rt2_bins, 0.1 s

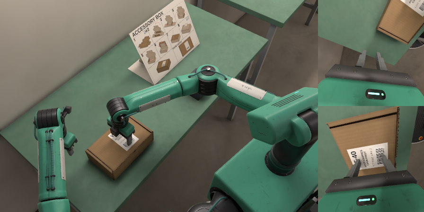R 586 185 938, 2 1 -100, -98 -17 -2, 66. L 629 405 1033, 1 0 -100, -91 -41 0, 30. Base. Camera -2 477 2017, 46 -39 -80, -65 -76 0

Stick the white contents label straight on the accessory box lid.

0 128 127 144 128 128 128 101 129 128 128 128 128 128 185 128 128 128
